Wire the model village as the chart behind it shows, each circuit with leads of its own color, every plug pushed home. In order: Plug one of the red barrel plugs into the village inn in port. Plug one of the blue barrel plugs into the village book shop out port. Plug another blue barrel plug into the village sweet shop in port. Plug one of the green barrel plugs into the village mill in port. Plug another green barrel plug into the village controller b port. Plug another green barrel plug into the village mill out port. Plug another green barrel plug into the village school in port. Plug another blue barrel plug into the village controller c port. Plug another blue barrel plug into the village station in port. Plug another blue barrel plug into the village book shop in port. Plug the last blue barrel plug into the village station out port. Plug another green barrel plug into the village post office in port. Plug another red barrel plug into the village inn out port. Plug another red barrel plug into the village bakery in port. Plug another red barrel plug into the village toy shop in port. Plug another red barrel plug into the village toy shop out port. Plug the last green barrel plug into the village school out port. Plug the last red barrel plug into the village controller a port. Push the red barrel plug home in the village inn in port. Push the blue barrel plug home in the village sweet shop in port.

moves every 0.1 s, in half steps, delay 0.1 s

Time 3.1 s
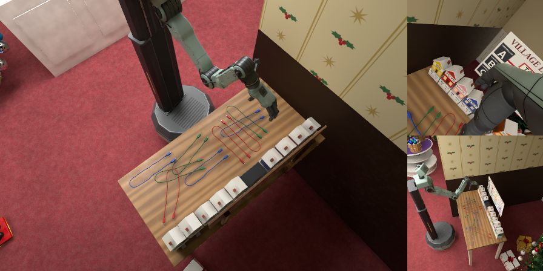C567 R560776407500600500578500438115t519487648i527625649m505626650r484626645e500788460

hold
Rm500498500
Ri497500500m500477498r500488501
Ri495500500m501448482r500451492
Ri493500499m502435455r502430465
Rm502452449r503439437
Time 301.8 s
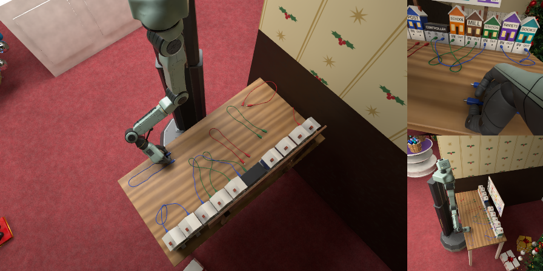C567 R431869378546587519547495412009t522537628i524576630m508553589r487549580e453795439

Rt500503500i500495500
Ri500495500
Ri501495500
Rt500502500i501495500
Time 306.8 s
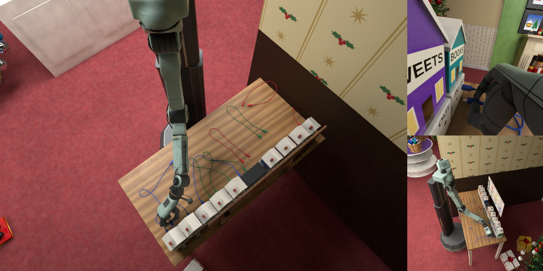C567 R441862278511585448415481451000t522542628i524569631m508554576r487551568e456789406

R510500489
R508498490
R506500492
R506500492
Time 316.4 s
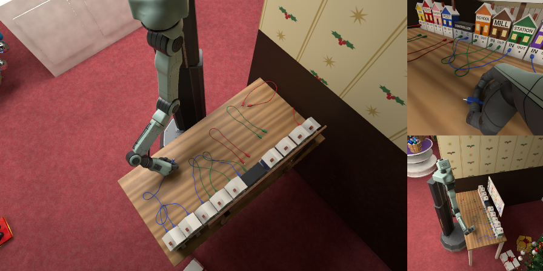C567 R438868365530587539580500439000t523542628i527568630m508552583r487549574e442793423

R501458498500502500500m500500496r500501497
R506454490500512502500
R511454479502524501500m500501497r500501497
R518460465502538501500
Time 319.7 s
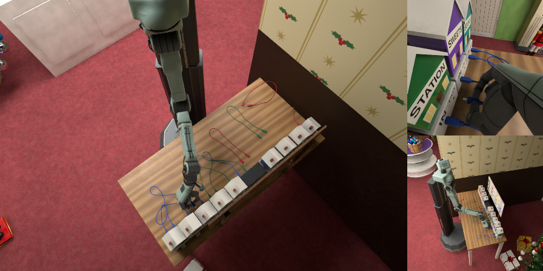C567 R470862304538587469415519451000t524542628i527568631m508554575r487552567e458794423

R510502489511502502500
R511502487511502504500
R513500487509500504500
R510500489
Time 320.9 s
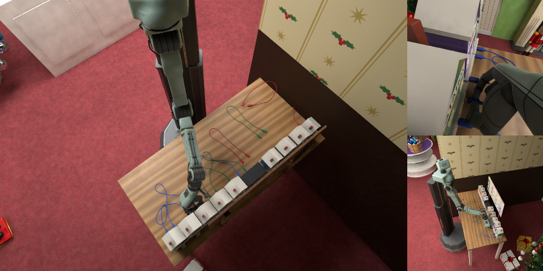C567 R475863299535591476414521454000t524542628i527568631m508554575r487552567e461791414

hold
R506500490
R509500486
R510500483
R514500480
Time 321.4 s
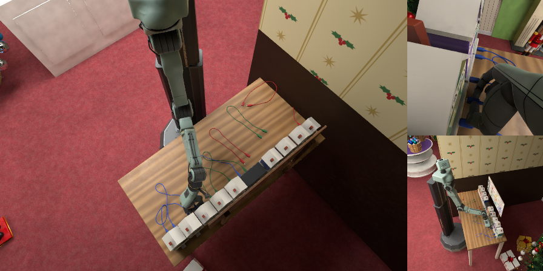C567 R475863299534591475413520455000t524542628i527568631m508554575r487552567e462791413

R515500478
R517500475t501516491i501484490
hold
R509500486
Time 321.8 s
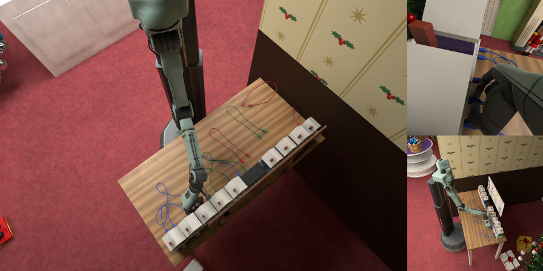C567 R476862297534591475413520455000t521542627i525569631m508554575r487552567e462790411

hold
hold
R505502495t503508497i502491496
R502502500t500499500i500499500
R500502500i500501500
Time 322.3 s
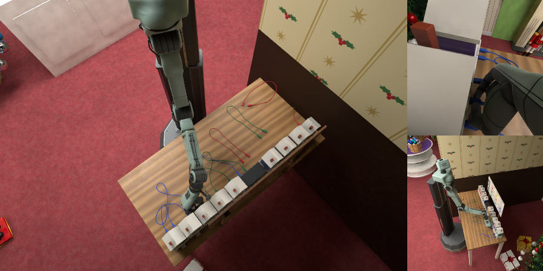C567 R476862297534591475413520454001t520542628i525569631m508554575r487552567e462791411

R500500500502500500500
R499494502t500499500i500501500
R497486503t500498500i500501500
R492472508t500497500i500503499
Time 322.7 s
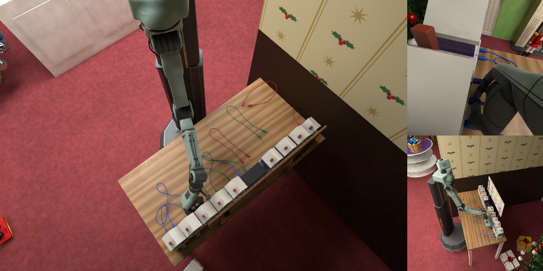C567 R476862297534591476413521454003t520540627i524571632m508554575r487552567e462791411

R490462517500502500500t500498500
R494464534498506500500t501500500i500503499m500499503r500499503
R503472557496512501500t502501501m500499507r500497507
R513484581495518503500t502500501r500497508
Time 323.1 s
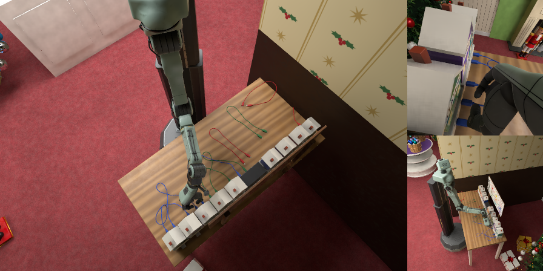C567 R474854303533590473412520457006t520539627i524574630m508554577r487551569e461792417

R524494601493524506500m500500507r500498508
R529500612493528506500m500500507
R529504614493528506500m500499506r500500503
R527504607493526506500m500499504r500500502
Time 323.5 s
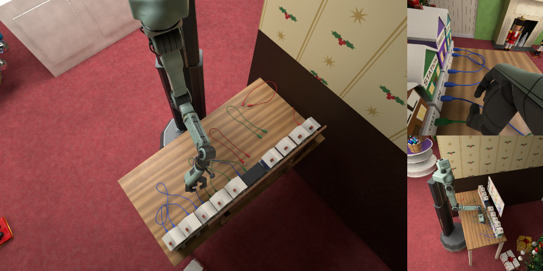C567 R479852325523590463404514474006t522539628i524574630m508553587r487548578e458795434

R526504593495524505500
R518504568499516502500
R512504540500510502500
R507502519
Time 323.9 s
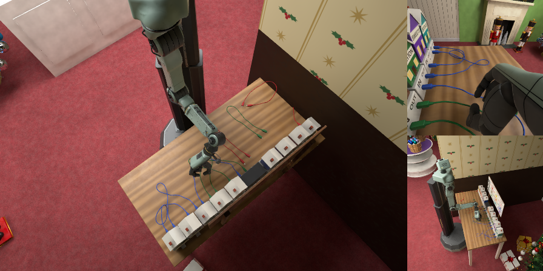C567 R483852343514589456401510488006t522538628i524574630m508552589r487548580e454795443

hold
hold
R500502500500500500500
hold
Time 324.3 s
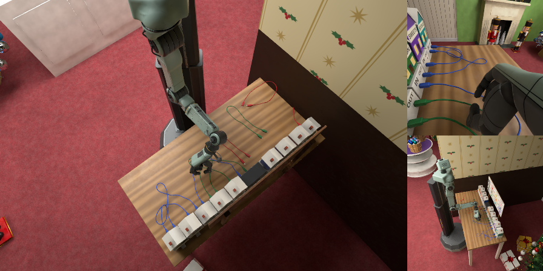C567 R484853344513589457401510490006t522538628i524574630m508552589r487548580e453795443

hold
hold
B500500504
B500500510
B500500518
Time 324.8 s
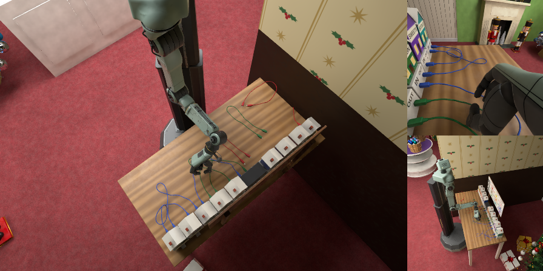C567 R484853344513589456401510489006t522538628i524574630m508552589r487548580e454795443

B500500526
B500500533
R500500502 B500500539
B500500544
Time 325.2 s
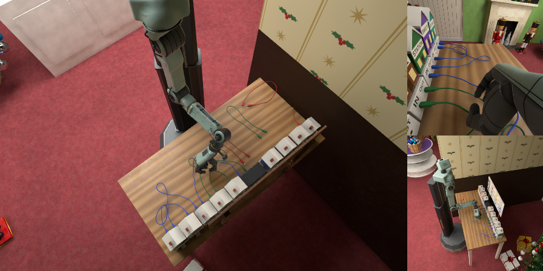C567 R493853347517589458402510482006t522538628i524574630m508552589r487548580e455795443

B500500549
R502500500 B500500554
B500500558
B500500561
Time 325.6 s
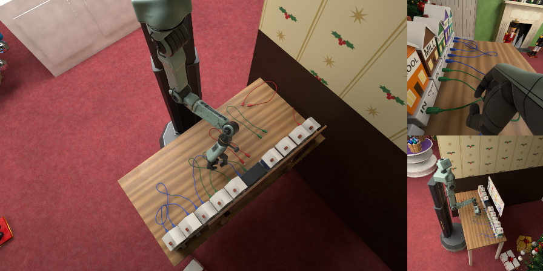C567 R510853354523589461406510467006t522538628i524574630m508552589r487548580e458795443

B500500564
B500500566
B500500566
B500500566
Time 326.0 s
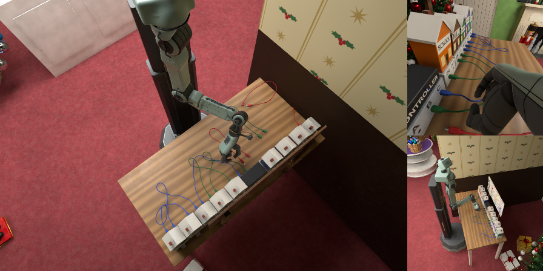C567 R530853366530589466414509450006t522538628i524574630m508552589r487548580e461795444

B500500566
B500500564
B500500561
B500500557
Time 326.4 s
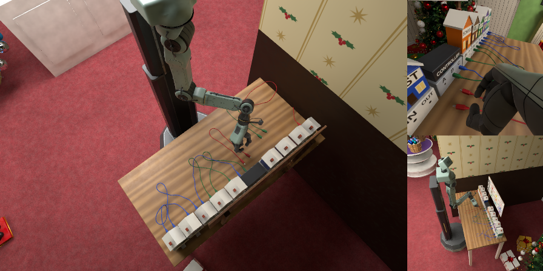C567 R548853384536589472426509433006t522538628i524574630m508552589r487548580e464795446

B500500554
B500500549
B500500544
B500500538
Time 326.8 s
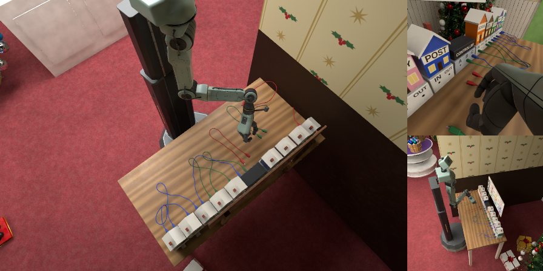C567 R560853402541589480440509421006t522538628i524574630m508552589r487548580e467795448

B500500532
B500500525
R498498499 B500500517
B500500510
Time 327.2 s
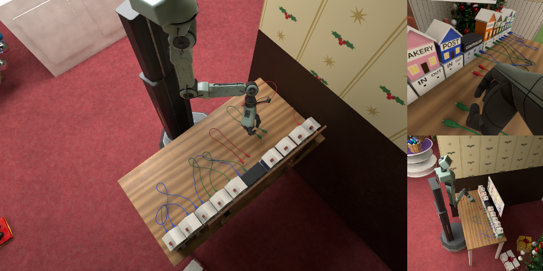C567 R565853411542589483446509416006t522538628i524574630m508552589r487548580e468795449

R500500498
hold
hold
R502504510496502501500
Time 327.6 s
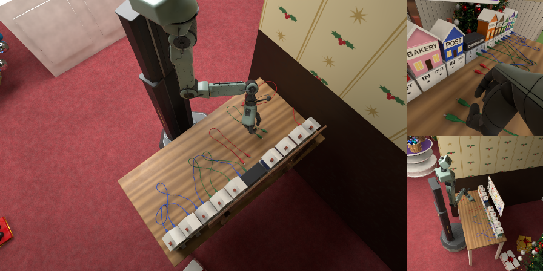C567 R566853413543589484448509415006t522538628i524574630m508552589r487548580e468795449

R505508519494504501500
R508512527490506500500
R509514531490508500500
R509514529490508502500
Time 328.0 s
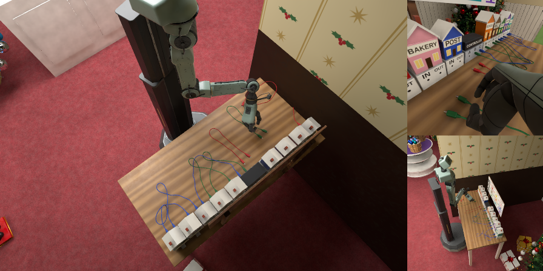C567 R566854416542588478446505416006t522538628i524574630m508552589r487548580e471795449

R507512523492506502500
hold
R501500504
hold
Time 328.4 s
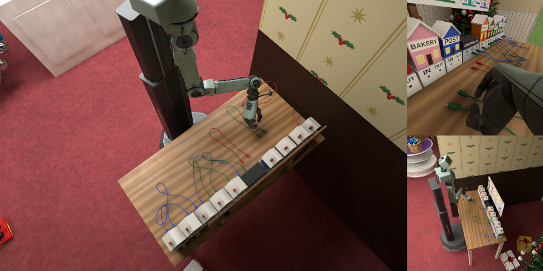C567 R568857421540587471442500419006t522538628i524574630m508552589r487548580e476795450

hold
R507506496499500502500t500498500i499502500
R516514490497500503500
R528522481493500504500
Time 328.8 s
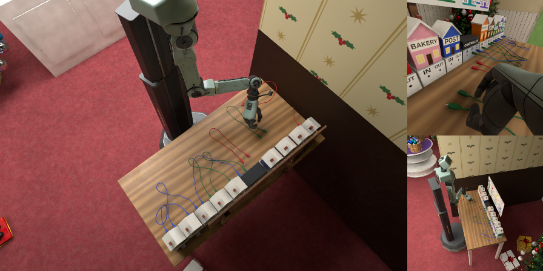C567 R568857420539587471442499419006t522538628i524575630m508552589r487548580e477795450

R538526477491500506500t501499500
R538528477491502506500
R532530480493502504500
R523528486495500503500
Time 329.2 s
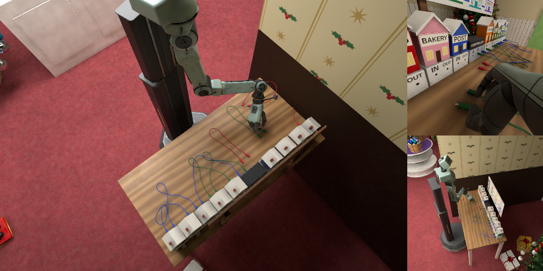C567 R575863415535587466441492419009t522537628i524576630m508552589r487548580e488794451

R513524493
R505516497
R501512498
hold
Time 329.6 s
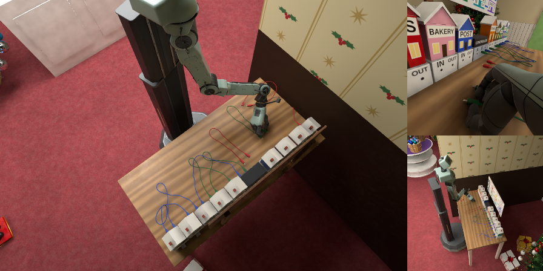C567 R579868413534587463442489420009t522536628i524576630m508552589r487548580e495792452

Ri500501501
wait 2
Rt500503500i500498500
Rt500505500i500496500
hold
